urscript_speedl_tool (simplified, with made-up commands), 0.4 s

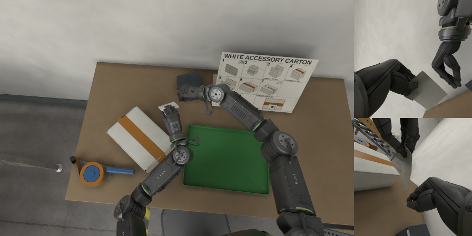R 18 902 397, -33 94 9, -90 -34 26, 0, tips 12 34 104, 18 42 106, 3 41 105, -10 42 102, -23 75 92. L -30 831 322, -30 55 78, 12 83 -55, 0, tips 12 -37 102, 18 -43 106, 1 -43 104, -10 -36 99, -23 -40 92. Base. Camera 1066, 0 95 32, 100 0 0

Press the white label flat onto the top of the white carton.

right: speedl(in_tool([0.000, 0.000, 0.000, 0.00, 0.00, 0.00]), a=5)
right: rq_move(255)
right: set_thumb([0.000, 0.000, 0.000])
right: set_index([0.000, 0.000, 0.000])
right: set_middle([0.000, 0.000, 0.000])
right: set_ring([0.000, 0.000, 0.000])
right: set_little([0.000, 0.000, 0.000])
left: speedl(in_tool([0.000, 0.000, 0.000, 0.00, 0.00, 0.00]), a=5)
left: rq_move(255)
left: set_thumb([0.000, 0.000, 0.000])
left: set_index([0.000, 0.000, 0.000])
left: set_middle([0.000, 0.000, 0.000])
left: set_ring([0.000, 0.000, 0.000])
left: set_little([0.000, 0.000, 0.000])
set_base([-0.015, -0.073, 0.575])
